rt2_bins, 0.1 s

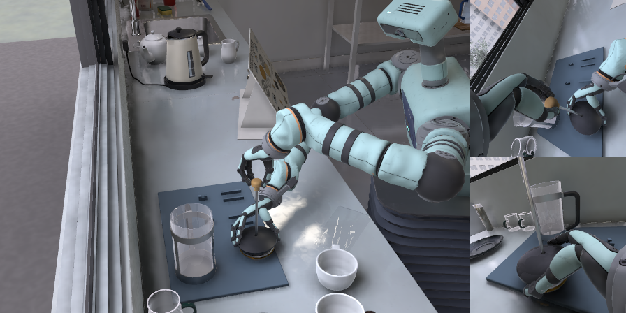R 536 346 41, -19 81 -55, 96 27 8, 81, tips 14 -13 101, 18 88 105, 4 90 104. L 534 343 215, -1 1 -100, -92 39 2, 19, tips 13 -24 104, 20 -55 105, 5 -56 105. Base. Camera 460 1330 889, 11 -85 -52, -99 -11 -2

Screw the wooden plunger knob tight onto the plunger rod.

0 128 128 128 128 128 128 17 128 128 128 128 128 128 128 128 128 128 129 128 128 128 85 242 128 128 128 128 128 128 128 128 128 128 128 128
